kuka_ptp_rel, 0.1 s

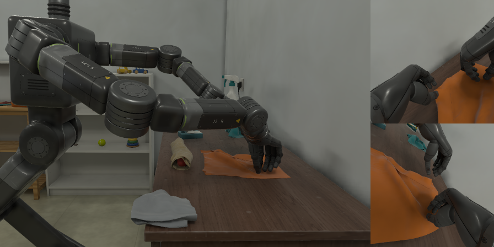R joints 64 31 -64 63 88 -47 -35, 630 -150 817, 8 11 -99, 62 78 14, 6, tips 15 36 125, 21 57 125, 4 57 125, -13 57 122, -28 60 109. L joints 92 11 -117 73 30 -40 99, 655 -20 860, 29 -16 -94, -94 14 -32, 12, tips 15 -33 125, 21 -61 126, 4 -60 125, -12 -61 122, -28 -63 109. Torso joints 279. Base. Camera 374 -993 1108, 4 98 -18, 100 -3 1

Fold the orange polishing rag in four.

R: GRIP(9.2)
L: PTP_REL {A1 -0.92, A2 -0.90, A3 0.12, A4 -2.34, A5 -0.02, A6 1.26, A7 -0.52}
L: GRIP(11.6)
